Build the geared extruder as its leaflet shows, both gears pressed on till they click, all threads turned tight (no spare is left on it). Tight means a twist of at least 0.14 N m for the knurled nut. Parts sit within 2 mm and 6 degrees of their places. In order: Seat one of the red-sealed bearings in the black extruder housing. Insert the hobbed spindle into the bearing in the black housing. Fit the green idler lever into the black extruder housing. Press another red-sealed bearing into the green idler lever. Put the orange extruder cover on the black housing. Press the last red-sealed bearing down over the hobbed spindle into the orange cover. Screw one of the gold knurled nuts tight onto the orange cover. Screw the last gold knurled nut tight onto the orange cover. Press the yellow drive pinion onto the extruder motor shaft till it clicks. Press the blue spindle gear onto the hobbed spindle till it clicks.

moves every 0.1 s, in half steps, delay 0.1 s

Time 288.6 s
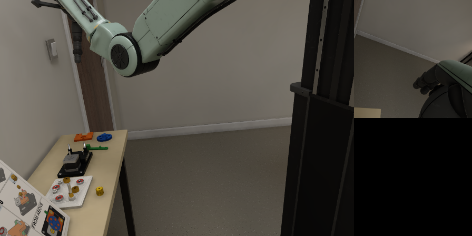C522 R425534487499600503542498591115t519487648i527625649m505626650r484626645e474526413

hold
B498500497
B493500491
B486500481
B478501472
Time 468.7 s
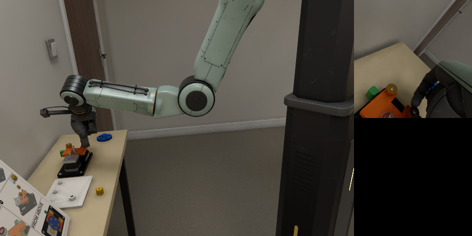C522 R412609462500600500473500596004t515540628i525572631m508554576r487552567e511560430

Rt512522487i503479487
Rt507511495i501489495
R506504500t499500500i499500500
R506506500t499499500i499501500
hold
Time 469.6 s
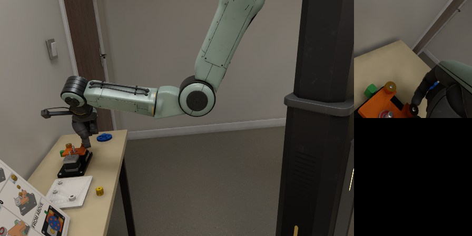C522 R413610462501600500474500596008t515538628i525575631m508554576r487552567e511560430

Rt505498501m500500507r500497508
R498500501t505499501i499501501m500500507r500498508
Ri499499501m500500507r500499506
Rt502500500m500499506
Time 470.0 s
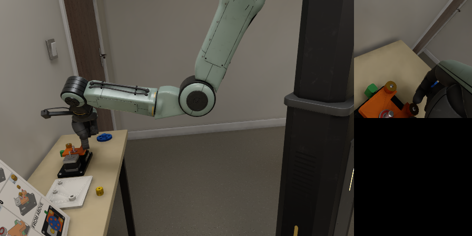C522 R413610462501600500474500596013t520535629i524579630m508554583r487549575e511560430

Rr500500502
hold
R499492498t501498500i500502500m500500501
R502464495501500502500t501497500i500503499
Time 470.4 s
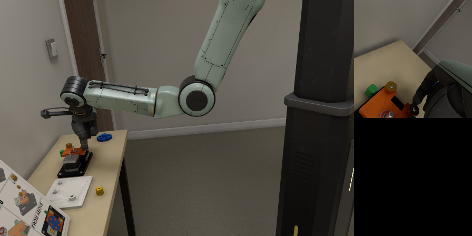C522 R413610462501600500474500596012t522534629i523578631m508553589r487549579e511560430

R508446486500496506500
R522468462502490516500i500501500
R534498438506484526500
R541516427508480531500
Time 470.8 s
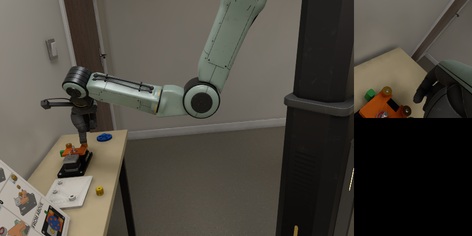C522 R415602458494600501470497595016t522532629i523581630m508553589r487549579e516562428

R541524422506478532500
R543528415507478523500
R544530408509476512500
R540530408509476496500
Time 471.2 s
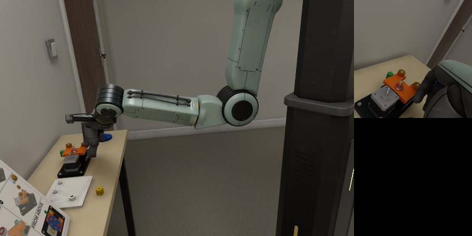C522 R424607438472596504455483588016t523532629i523581631m508553589r487549579e544568426

R536528414509480479500
R528524423509484469500
R522520434511486466500
R520518439509488467500
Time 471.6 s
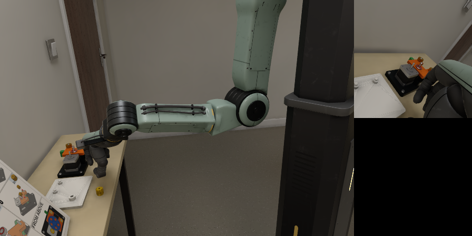C522 R432612422483598509442483580016t523532629i523581631m508553589r487549579e543568425

R518516446508488469500
R516512458506490476500
R510510470504494483500
R505506485
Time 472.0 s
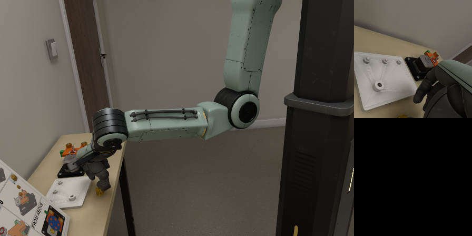C522 R437616410504599516432491573016t523532629i523581631m508553589r487549579e535567420

hold
R501500502499500498500
hold
hold
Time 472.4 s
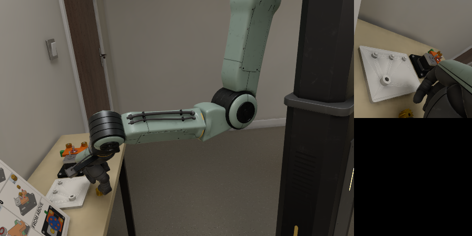C522 R438616409507598517432492573016t523532629i523581631m508553589r487549579e535566419

R500522500
R500542500
R502530499
hold
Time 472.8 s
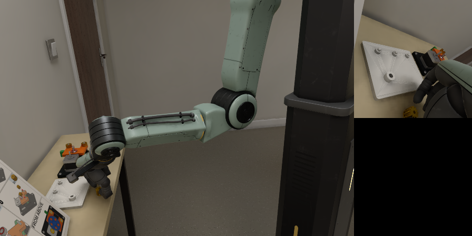C522 R438621409507598517432493573016t523532629i523581631m508553589r487549579e535566419

R500500500
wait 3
Rt500503500i500496500
Rt500505500i501495500
Ri501495500
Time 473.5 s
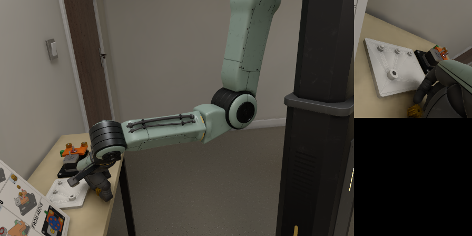C522 R438622409507598516432493573014t523533629i523579631m508553589r487549579e535566419

Ri501495500
Rt500502500i500495500
Ri500495500
Rt500498500i500499500
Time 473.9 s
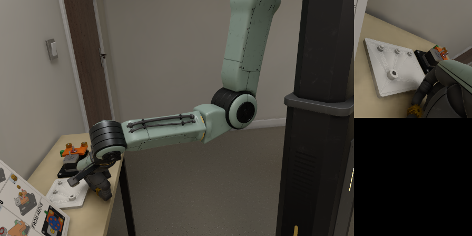C522 R438622409507598516432493573007t523537629i524573631m508553589r487549579e535566419

Rt500502498i500497498m500500499r500500499
Rt501506497i501495497m500499496r500500496
Rt501509496i502493496
Rm500500496r500500496
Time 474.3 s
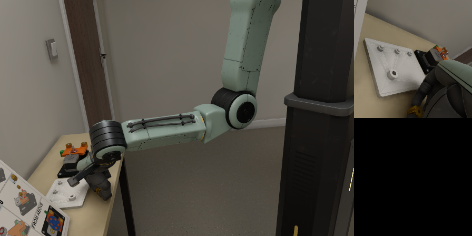C522 R438622409507598516432493573006t522537628i524571630m508552588r487549578e535566419

Rt500506498i501494498m500500496r500500497
Rt500504499i500495499m500500496r500500497
Ri500495498m500500496r500501497
Rm500500496r500501497
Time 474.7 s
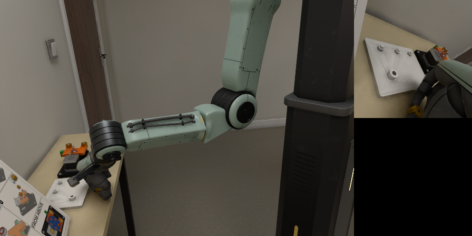C522 R438622409507598516432492573005t522537628i525571631m508552582r487549573e535566419

Rm500500496r500501497
R497486503500498500500
R493462509500496500500m500501498r500501498
R476452526500488500500
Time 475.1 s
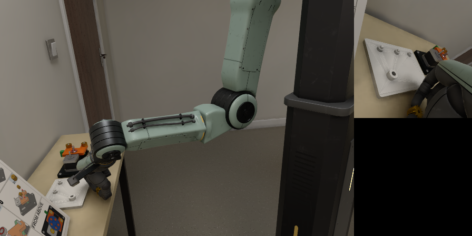C522 R438621409507598517431492572006t522537629i524571631m508552577r487550569e535566419

R455456549500478500500
R442462567500474500500t501505498m500501499r500501499
R438464573501470502500t501506497i501494497
R435464572501470502500t501507497i501493496
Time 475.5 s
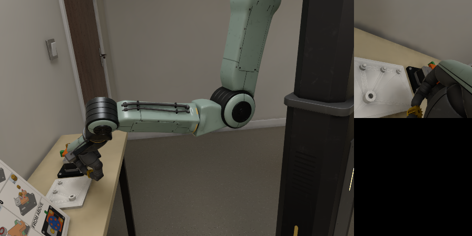C522 R427610421504598517420493559006t522537629i524571631m508554576r487551568e532566422

R437466571501470502500t501508497i502492496
R438466569501470502500t501509496i502491495
R445470564501474502500t501510496i502490495
R455482549501480502500
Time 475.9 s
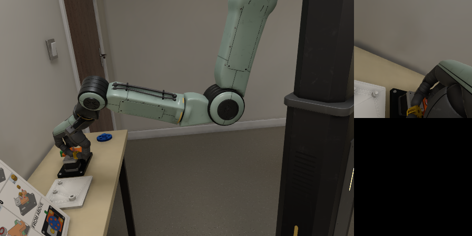C522 R413602437500598518408493539006t523537629i525571631m508554576r487552567e525565426

R472502532501486502500
R485510516501492502500
R496506506
Rt501509496i501492496
